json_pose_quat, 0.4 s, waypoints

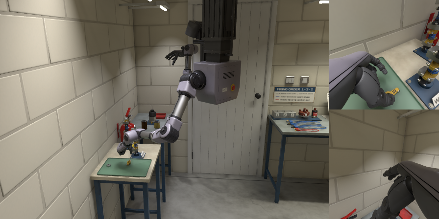R 579 -122 691, 45 50 -74, 89 -24 38, 96, tips 15 -12 123, 26 105 124, 5 106 125, -16 106 122, -40 102 103. L 431 460 94, 15 -44 -89, -87 -49 9, 32, tips 15 -14 124, 23 -79 125, 5 -44 74, -11 -40 66, -27 -38 60. Base. Camera -1016 1383 912, 71 -64 -28, -67 -74 -2
{"right": {"position": [0.579, -0.122, 0.691], "rotation": [0.042, -0.702, -0.613, -0.359], "gripper": 0.096, "thumb": [0.015, -0.012, 0.123], "index": [0.026, 0.105, 0.124], "middle": [0.005, 0.106, 0.125], "ring": [-0.016, 0.106, 0.122], "little": [-0.040, 0.102, 0.103]}, "left": {"position": [0.431, 0.460, 0.094], "rotation": [0.155, 0.843, -0.482, 0.180], "gripper": 0.032, "thumb": [0.015, -0.014, 0.124], "index": [0.023, -0.079, 0.125], "middle": [0.005, -0.044, 0.074], "ring": [-0.011, -0.040, 0.066], "little": [-0.027, -0.038, 0.060]}, "base": [0.000, 0.000, 0.000]}

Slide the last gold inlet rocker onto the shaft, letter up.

{"left": {"position": [0.414, 0.465, 0.038], "rotation": [0.115, 0.927, -0.286, 0.211], "ring": [-0.012, -0.040, 0.066], "little": [-0.027, -0.038, 0.059]}}
